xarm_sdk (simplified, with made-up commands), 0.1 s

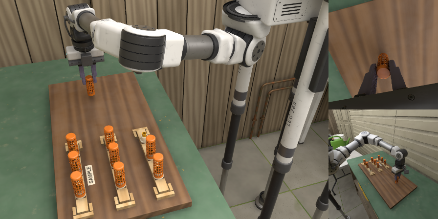R 668 -217 96, 1 0 -100, -100 -1 -1, 24. Base. Camera 708 753 702, -24 -75 -62, -95 30 0
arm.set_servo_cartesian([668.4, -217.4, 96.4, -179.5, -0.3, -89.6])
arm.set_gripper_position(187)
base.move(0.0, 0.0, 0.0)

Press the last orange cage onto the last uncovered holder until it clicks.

arm.set_servo_cartesian([645.3, -162.4, 104.9, -179.9, -0.1, -89.6])
arm.set_gripper_position(110)
base.move(0.1, 0.0, 0.0)
